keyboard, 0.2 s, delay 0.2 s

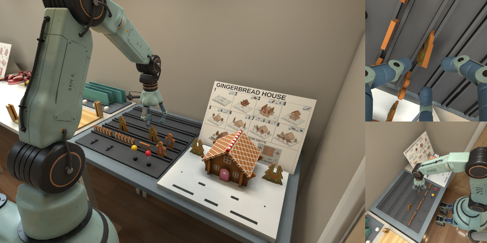R -128 447 804, 0 100 0, 50 0 87, 43, tips 0 -29 147, 26 15 146, -26 15 146. Base. Camera 573, 0 49 87, 100 -1 0

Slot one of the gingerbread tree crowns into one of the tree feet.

> f16 w1 x31 thumb 0 3 0 index -5 -3 0 middle 5 -3 0
